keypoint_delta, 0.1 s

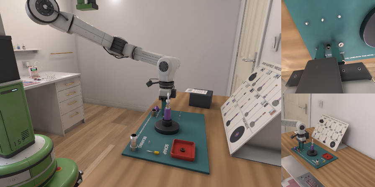R 119 317 726, 0 100 0, -32 0 -95, 20. Base. Camera 340, 0 29 96, 100 0 0

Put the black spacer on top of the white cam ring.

R500500500497500490503500510 B500500500
